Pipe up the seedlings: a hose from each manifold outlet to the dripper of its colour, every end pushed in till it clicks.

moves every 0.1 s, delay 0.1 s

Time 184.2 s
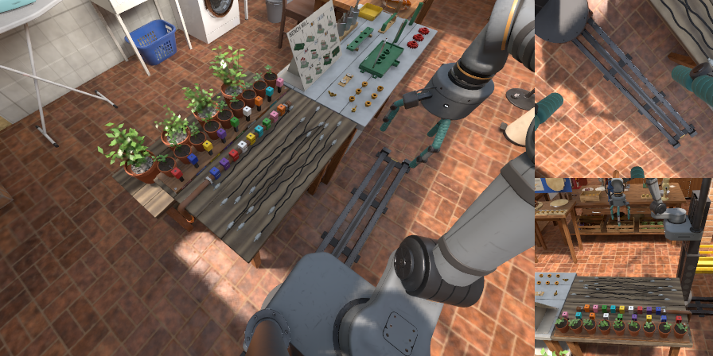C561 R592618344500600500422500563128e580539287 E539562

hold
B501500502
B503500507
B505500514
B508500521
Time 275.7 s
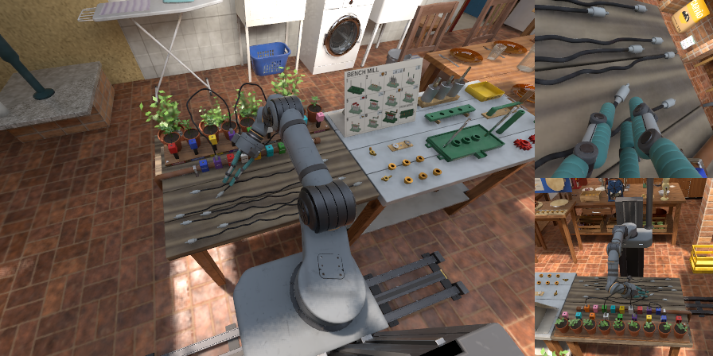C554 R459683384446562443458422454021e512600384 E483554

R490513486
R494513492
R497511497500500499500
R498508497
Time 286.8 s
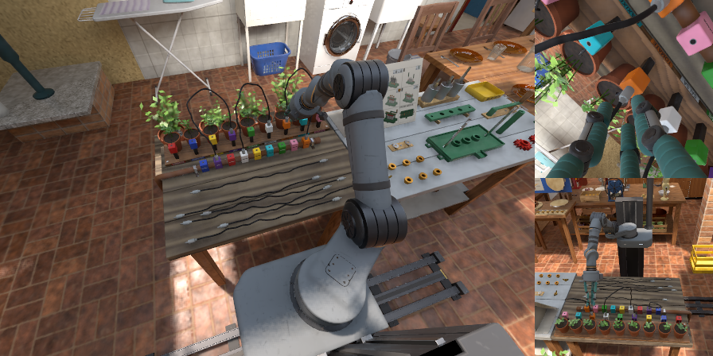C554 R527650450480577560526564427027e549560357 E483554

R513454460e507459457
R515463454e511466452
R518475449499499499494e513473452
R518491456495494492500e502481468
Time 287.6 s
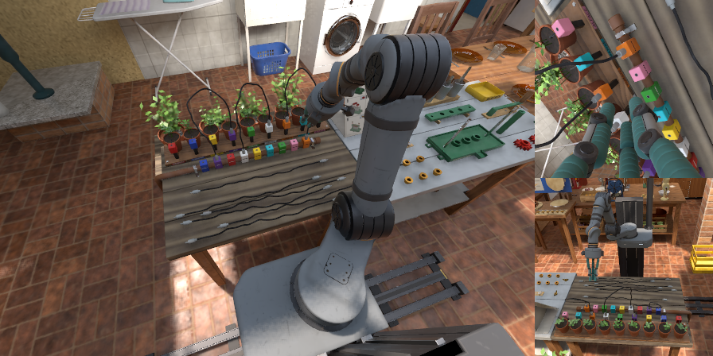C554 R539639419492588546555542428021e548541335 E483554

R512519490489486476500
R509519493489486476500
R507519494489485476500
R507519495488485476500
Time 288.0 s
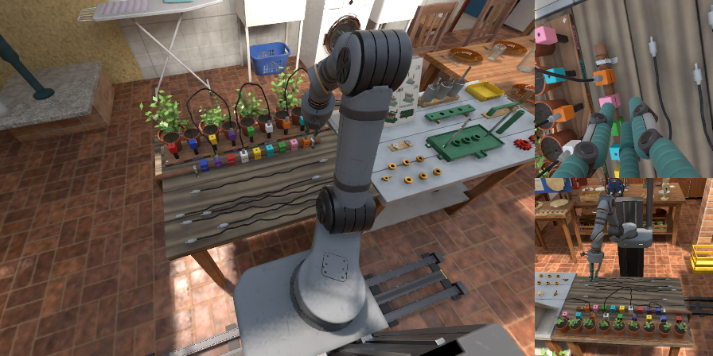C554 R543647415515593532579508439021e538544343 E483554

R507519496489485476500
R507519497489485476500
R506520498489485477500
R505520499490485477500
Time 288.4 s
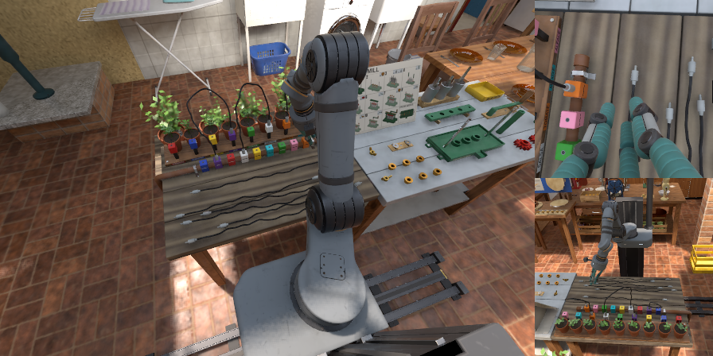C554 R546655414540589523587471460021e527550355 E483554

R504521499490485477500
R503521499489485476500
R503522500489485476500
R503524501489484477500
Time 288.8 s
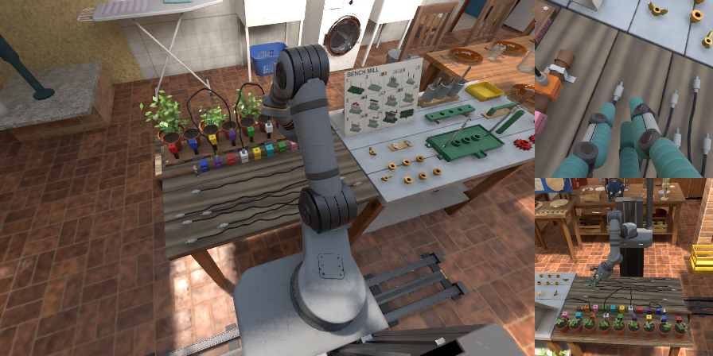C554 R548664413563575521577438486021e514561366 E483554

R504525501490484477500
R504527501490484477500
R503529501490485478500
R503530501493490485500
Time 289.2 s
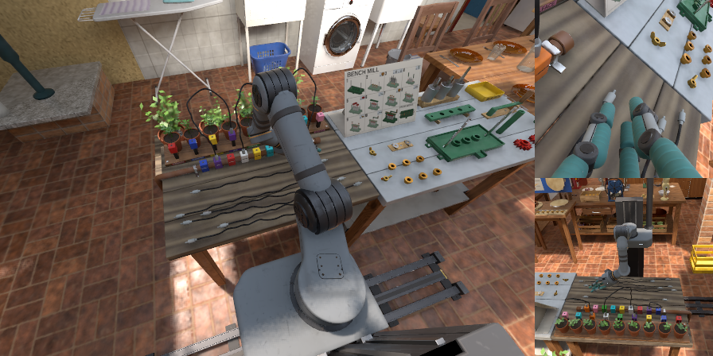C554 R550675414579555527553416512021e501580375 E483554

R504528501497495493500
R503517501
hold
hold
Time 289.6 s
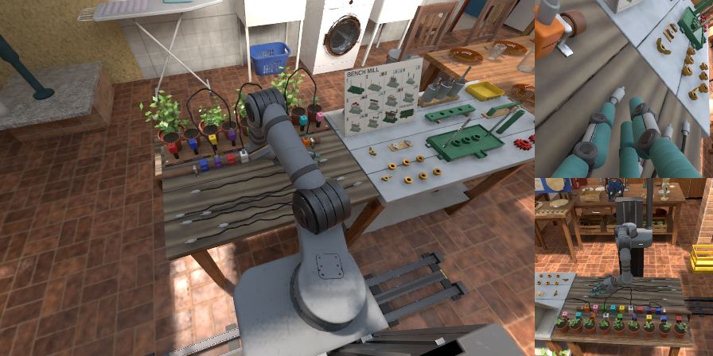C554 R551683414582550529547413516021e498590377 E483554

hold
R507501505500502500500
R514503509500503500500
R517508510499503500500
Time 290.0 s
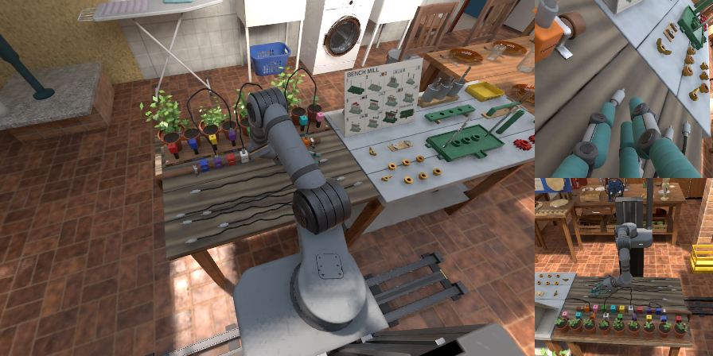C554 R554683416582550527548413515021e501591379 E483554

R513512508500502500500
R508513505
R504512502500500500500
R503508501
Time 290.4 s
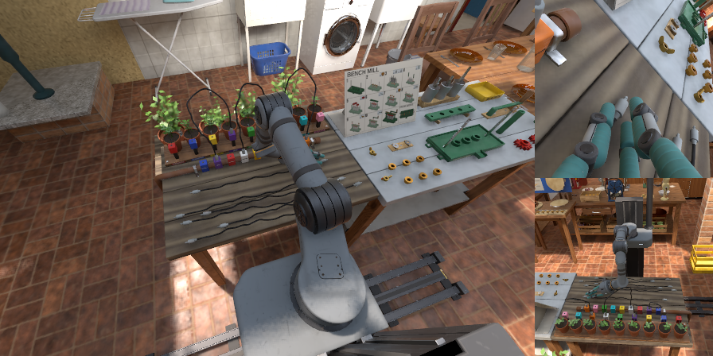C554 R558688418583550525548413515021e504595381 E483554

R503505501500500500492
R503504501
R504504501500500501480
hold
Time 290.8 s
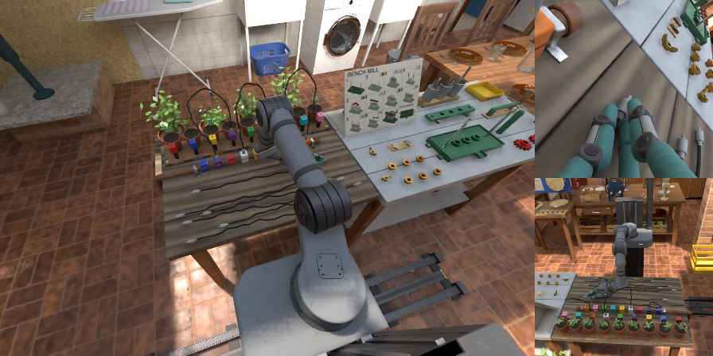C554 R559690419583550525548413515012e505598382 E483554

R503503500500500500500
hold
hold
hold
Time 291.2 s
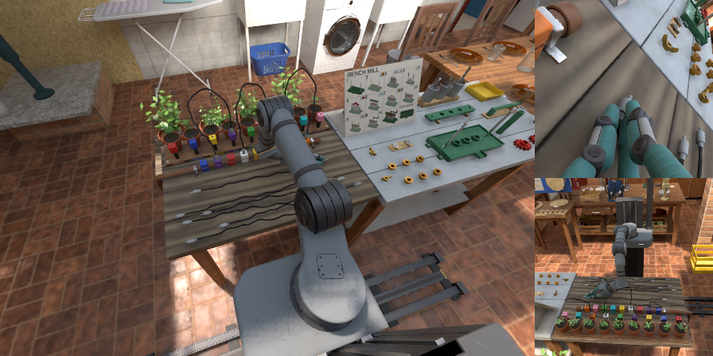C554 R559690419583550525548413514010e505598382 E483554

hold
hold
hold
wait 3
R500490500505504506500
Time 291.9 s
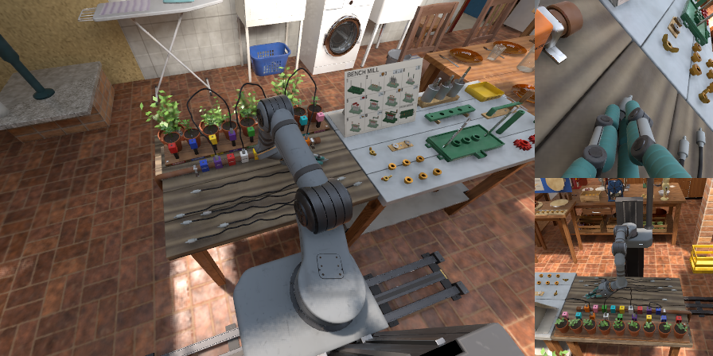C554 R559690419583550525548413514009e505598382 E483554

R498479500510509512500
R493475499514512517500
R490477499516514519500
R487481500518514519500
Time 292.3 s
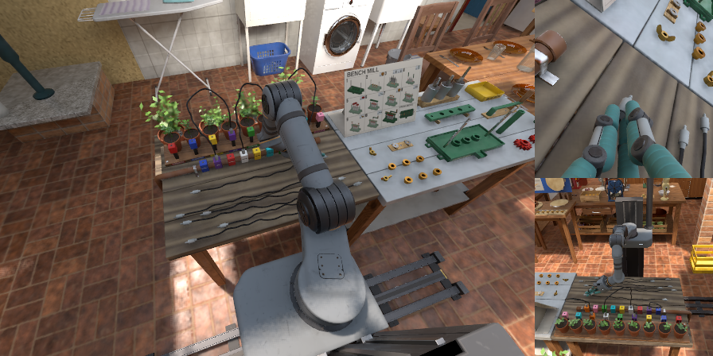C554 R557681419574563524567426489009e511581378 E483554

R486484500518515519500
R484486500517515520500
R484488500517514520500
R484490501518514519500
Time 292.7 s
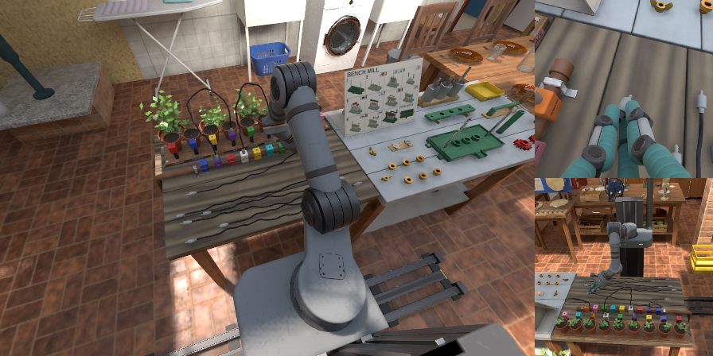C554 R550675419559575528578455457010e516568371 E483554

R484491501517514519500
R483492502517514520500
R483493502517515520500
R482494502516516520500
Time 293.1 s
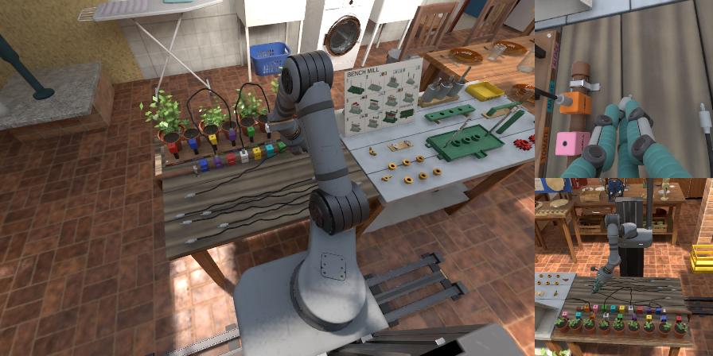C554 R543671419543581539574492433010e522560363 E483554

R481495503514516521500
R481495504511518521500
R481496504509519522500
R479496506508519522500
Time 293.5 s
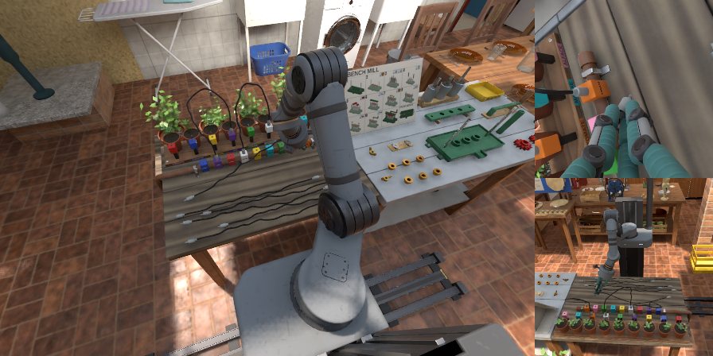C554 R536669421531584544555522419010e525557359 E483554

R479496506507519522500
R479496508507519522500
R478497510507519522500
R477499512507519521500
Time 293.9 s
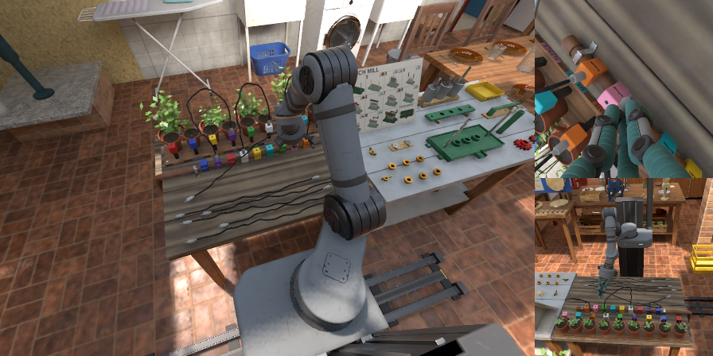C554 R527668424516587547519544412010e528556357 E483554

R476500515506518520500
R479502518504511513500
R485502520
R491502513
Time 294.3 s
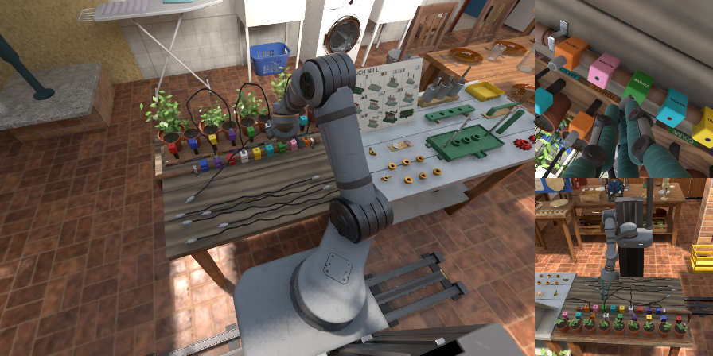C554 R517668431506586551490551415010e528560359 E483554

hold
hold
hold
hold
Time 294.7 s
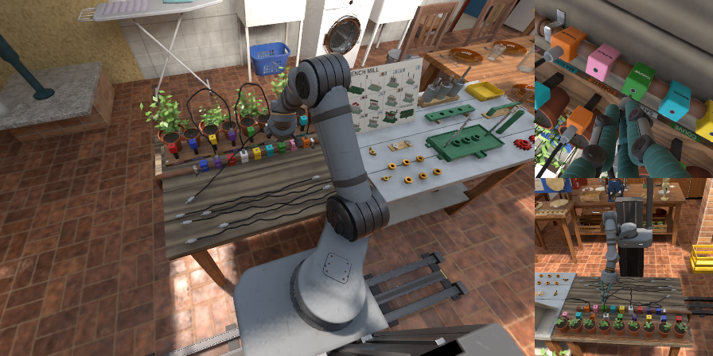C554 R516668433506586551490552415010e527560360 E483554

hold
hold
hold
hold
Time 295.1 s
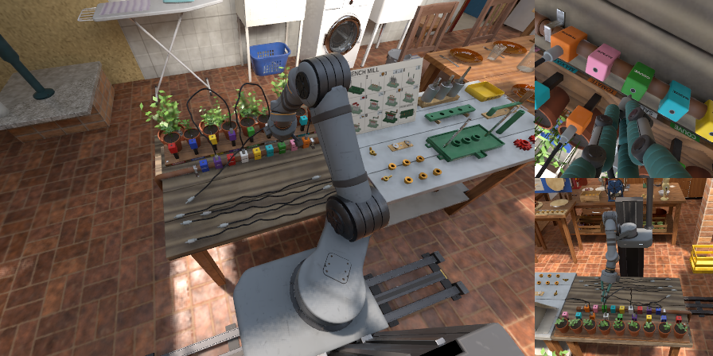C554 R516668433506586551490552415010e527560360 E483554

hold
hold
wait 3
R501504500500500502500
R502509500501500503500
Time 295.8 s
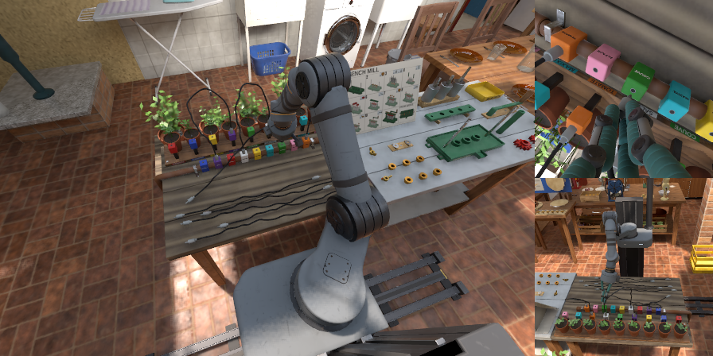C554 R516669433505586551490551415010e528561360 E483554

R501509501
R500506502
R498505502
R499506500
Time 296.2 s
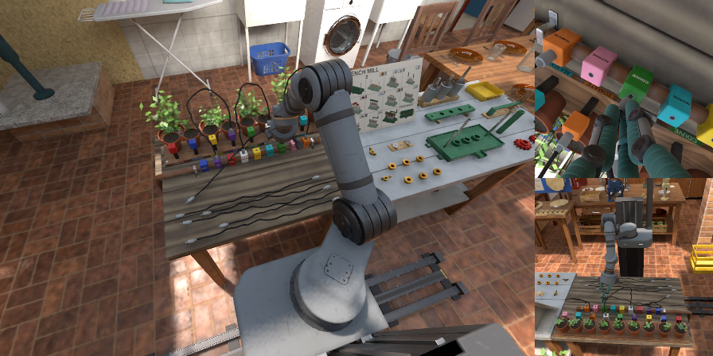C554 R516672433504585552489552415010e529564360 E483554

hold
hold
hold
hold
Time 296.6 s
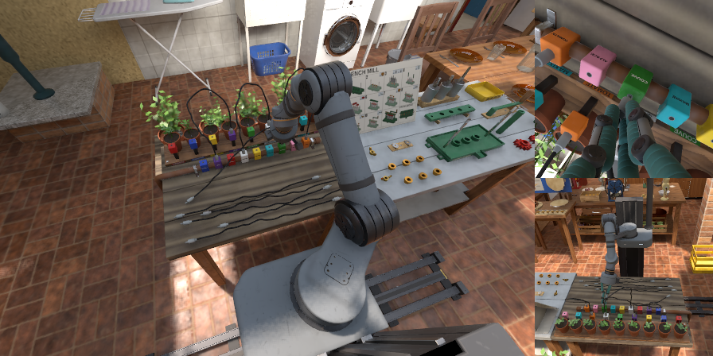C554 R516672433504585553489553416010e529564360 E483554

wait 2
R501508498
R501512498
R501514498
R501516498
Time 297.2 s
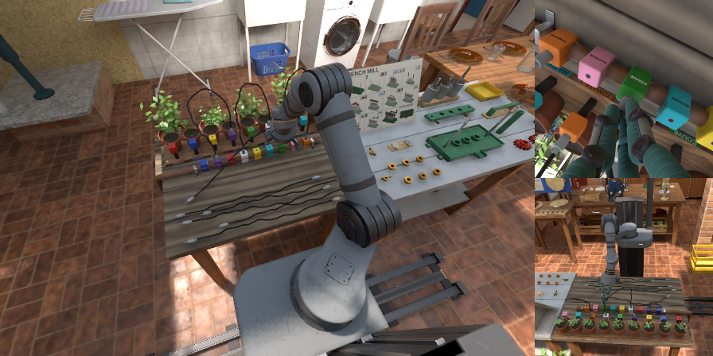C554 R516673434504584554489554416010e530566360 E483554

R502520498
R502522497
R502521497
R502519497
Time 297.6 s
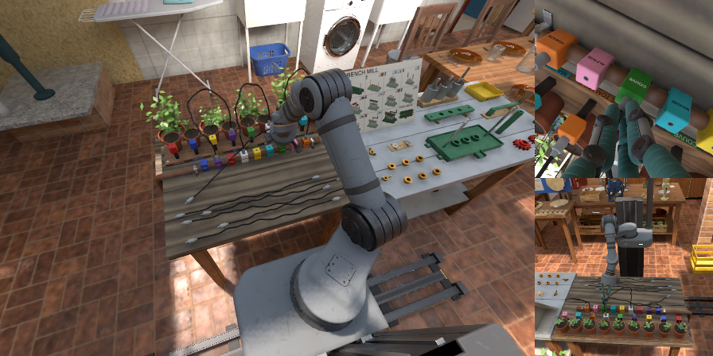C553 R516675434504583555488555418010e530569360 E483554

R501511498
R501504499
R501502499
hold
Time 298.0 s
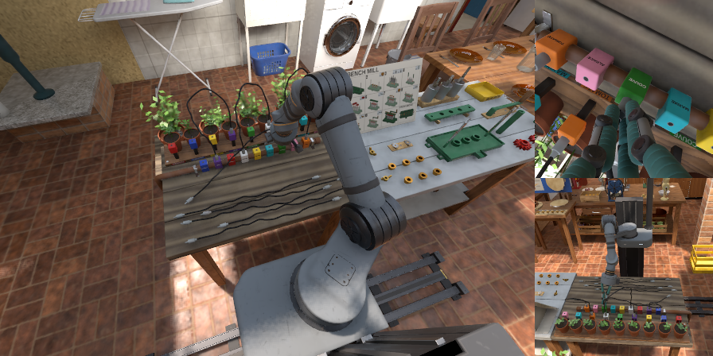C554 R516674433503585553489553416010e530566360 E483554

hold
hold
hold
hold
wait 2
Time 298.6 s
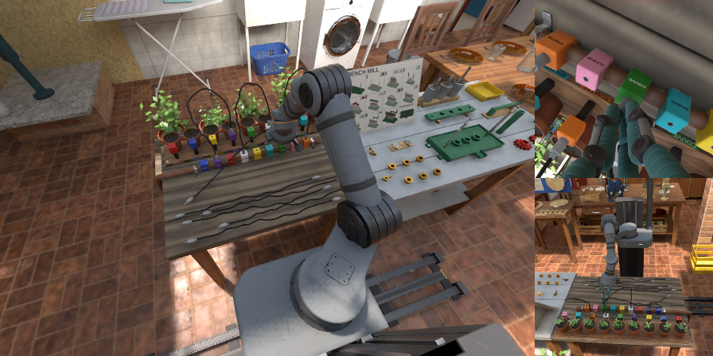C554 R516674433503585553489553416010e530566360 E483554

hold
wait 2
R500500499499500500517
R500499500
R500497500
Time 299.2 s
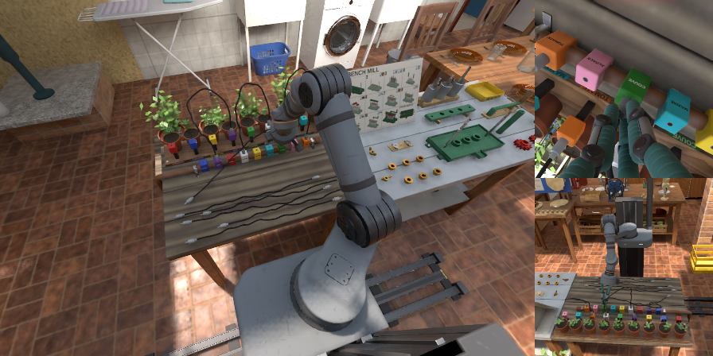C554 R516674433503585552489552415018e529566360 E483554

R500496498
R500488493
R499479487
R497468480499501500500
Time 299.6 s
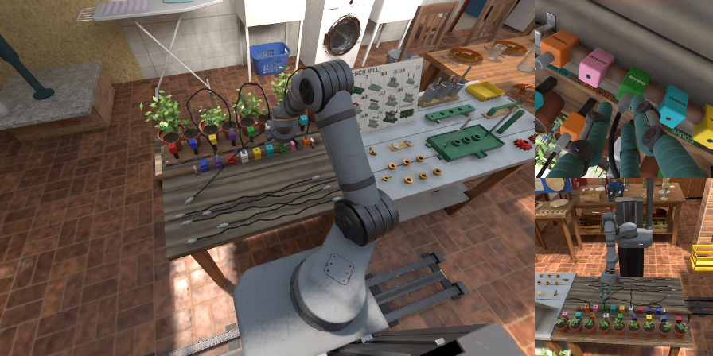C554 R516669430503585552489552415027e530561357 E483554

R494460474499504499500
R486457470497511499500
R478459467493517499500
R465467465489518501500
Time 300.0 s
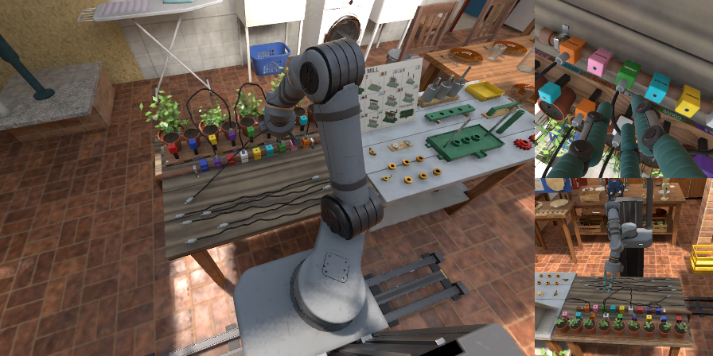C554 R511651418511587547477548416027e524547345 E483554

R455476464486517503494
R450485467482513507500e478503502
R445493470478509512500
R445499473476507515500
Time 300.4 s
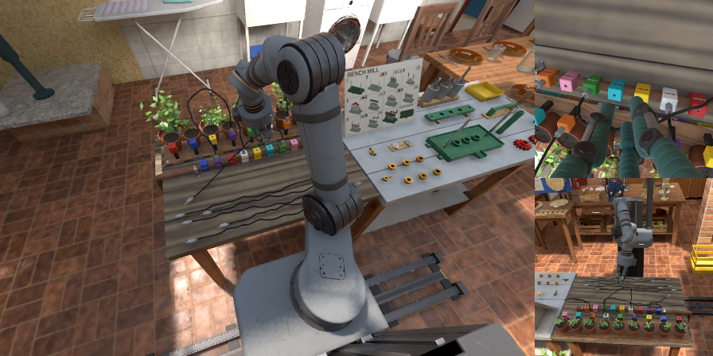C554 R490643404508597522456523413021e515546344 E483554

R444503475476506516500
R444507477476505516500
R445510478476506517500
R447515479477506517500
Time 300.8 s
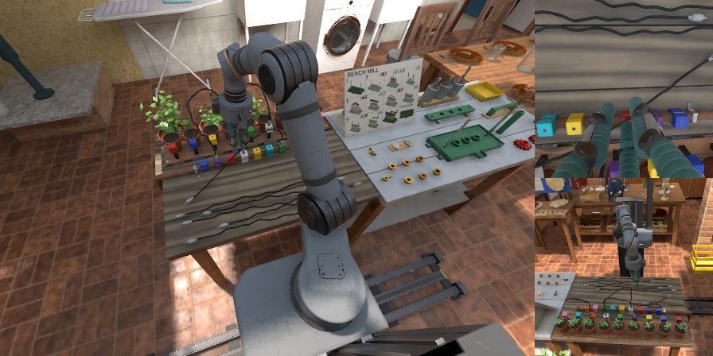C554 R467646393486598487448482417021e507555356 E483554

R448520480477506516500
R448527480477506516500
R450533481477507516500
R456540483479507515500
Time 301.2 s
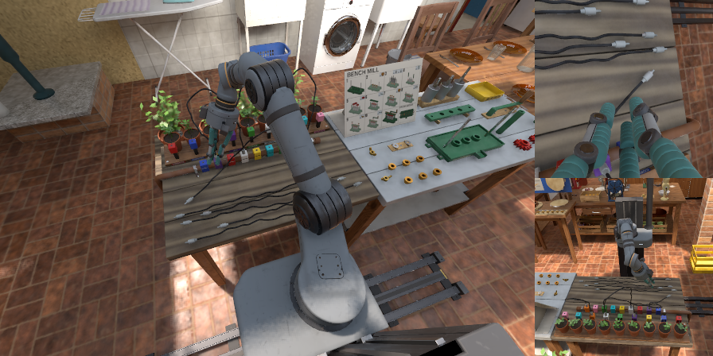C554 R445656385463583458450444434021e499572369 E483554

R463544485481506514500
R472545488484505512500
R481543492489504509500
R489538494494503506500
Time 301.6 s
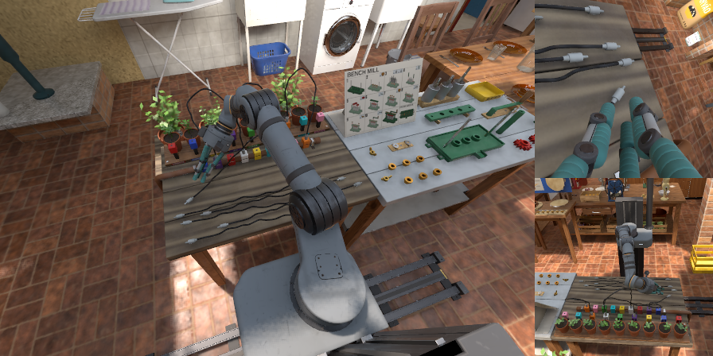C554 R432675379448564443457423453021e494596378 E483554

R494530496
R497517498
R499506500
hold
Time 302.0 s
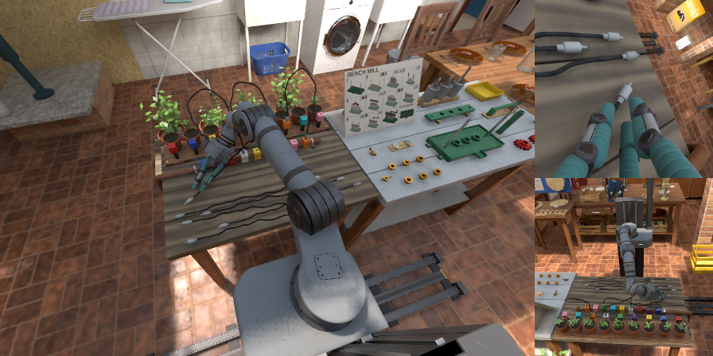C554 R430683378446561443458421455021e493603379 E483554

hold
hold
hold
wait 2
R494501493499498500500
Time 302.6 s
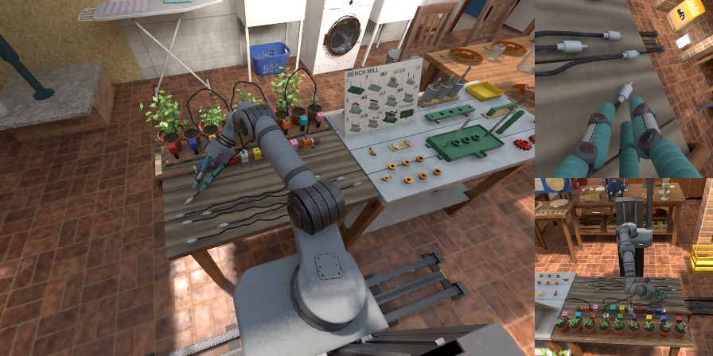C554 R431683378446562443458421455021e493603379 E483554

R488503487499497500500
R486508485499497500500
R488512487499498500500
R493512492
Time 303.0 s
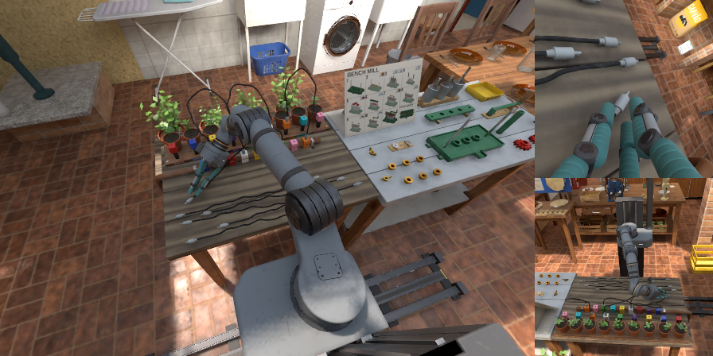C554 R426686373448561440460420455021e488606377 E483554

R497511497
R498508498
R496506496500500501492
R496504495
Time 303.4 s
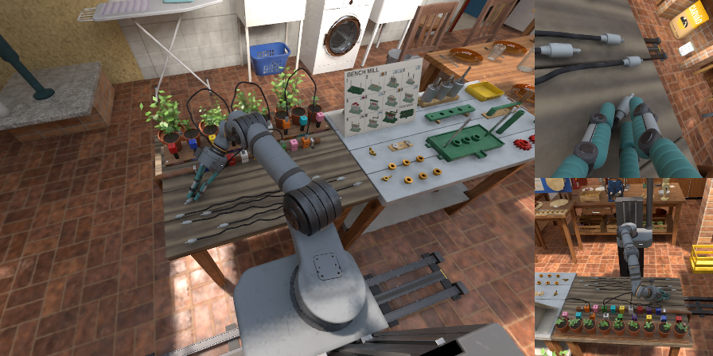C554 R424689371448560440460420455021e487609377 E483554

R496504495500500500480
R497503496
R498503497
hold
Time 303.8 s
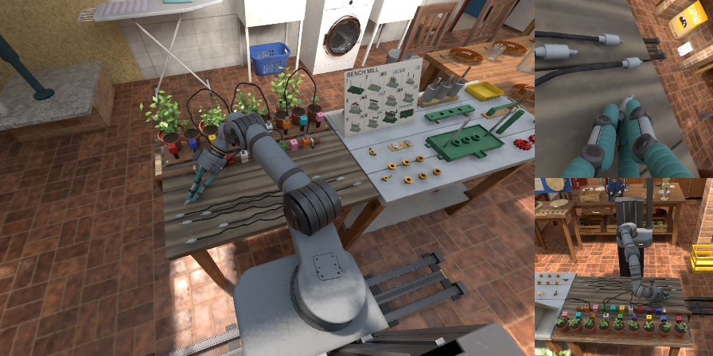C554 R423690370447560440460420455012e486609376 E483554

hold
hold
hold
hold
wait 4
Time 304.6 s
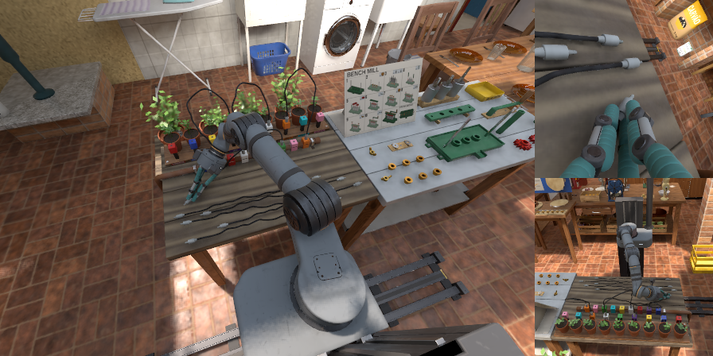C554 R423690370447560440460420455011e486609376 E483554

R501488499503498499500
R505472501507496499500
R516458506515494500500
R527454509521491500500
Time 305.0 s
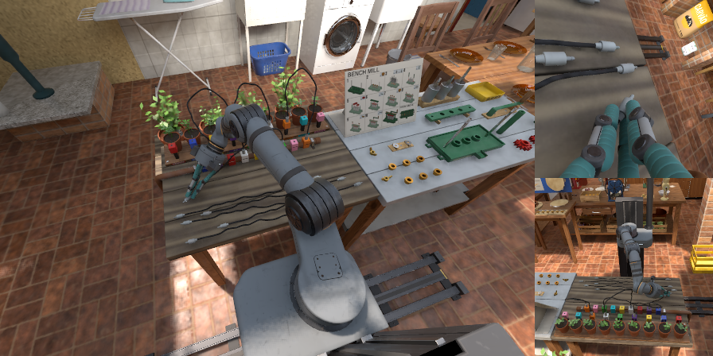C554 R426680371450567445463426444011e489593374 E483554

R535458511524488500500
R538465513526487499500
R540472515526487499500
R542476516527487499500e534459471
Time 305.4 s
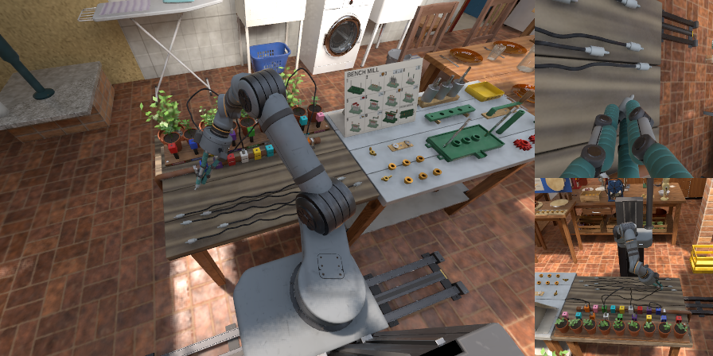C554 R441665376458584467475454415011e500567363 E483554

R542480517527488500500
R542483518527488500500
R541486518526488499500
R540488518526488499500
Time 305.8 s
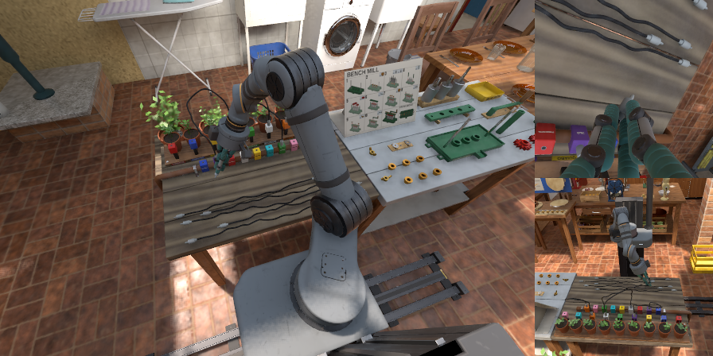C554 R459657384461592496491492401011e516553350 E483554

R540490520526487499500
R542491522525486498500
R541493525523484496500
R540496528522482494500
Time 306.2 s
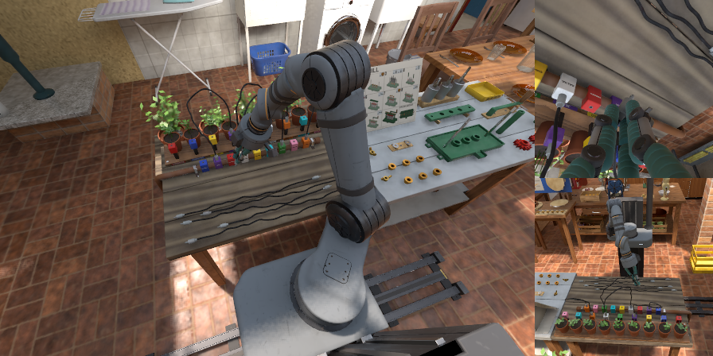C554 R475653392461590520510525404011e527548342 E483554

R538499534521482493500
R533502541521481493500
R521506550521481493500
R507507557520482494500
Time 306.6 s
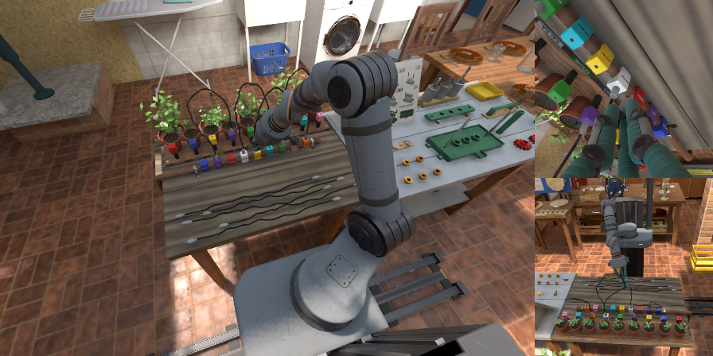C554 R490654411462584539542553426011e540554342 E483554

R493507561514488496500
R484506560508494498500
R482505554504498499500
R484503546
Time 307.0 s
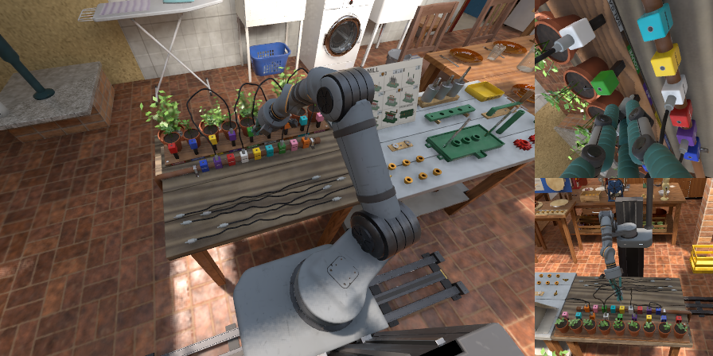C554 R487657435460580545553560440011e536566356 E483554

R488501536
R491501526
R494501515
hold
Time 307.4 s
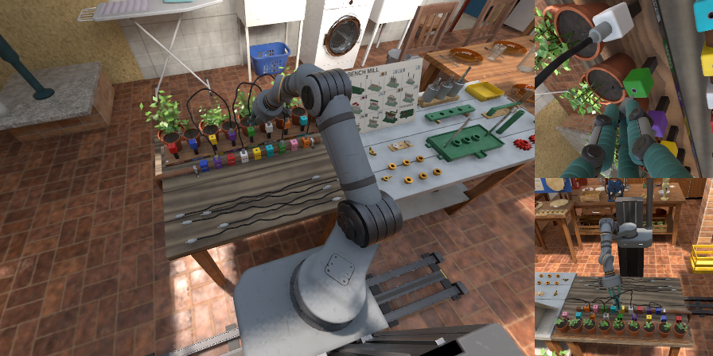C554 R483658447460580545553560440011e532571365 E483554

hold
hold
hold
R499500500
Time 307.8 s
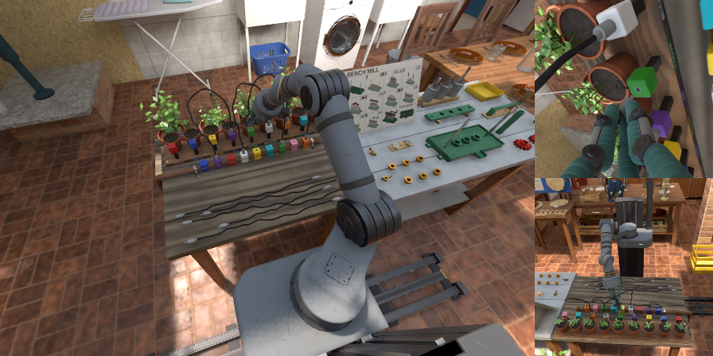C554 R483657447460580546552561440011e531571365 E483554

hold
hold
hold
hold
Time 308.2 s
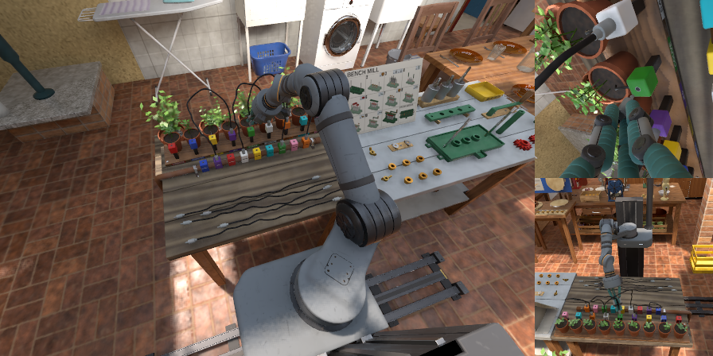C554 R482657447460580546553560440011e531571365 E483554

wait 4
R501505499
R501510498
R499510500
R497506501
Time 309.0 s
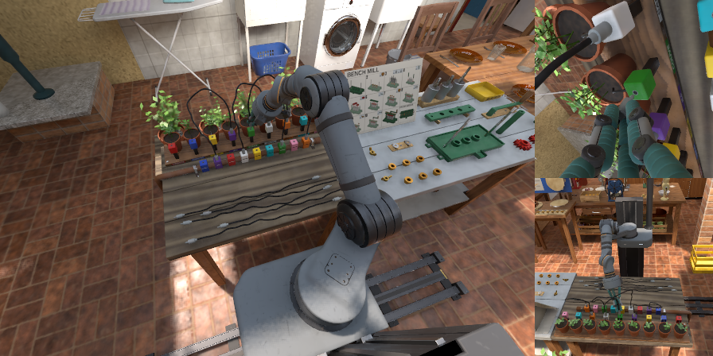C554 R483660447460580546553560440011e531573365 E483554

R499506501
R501505500
R501505499
hold
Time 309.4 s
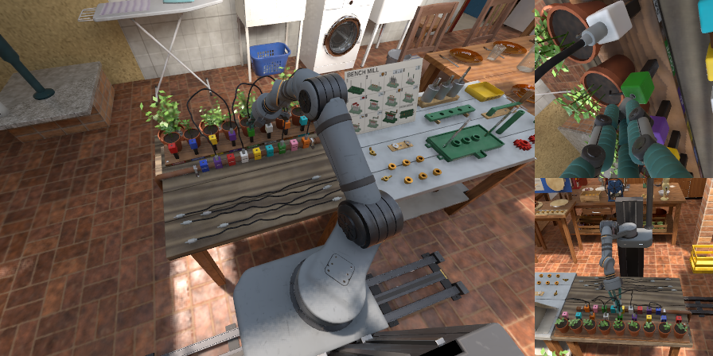C554 R482662447460579546552561440011e531574366 E483554

hold
hold
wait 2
R501509499
R501513499
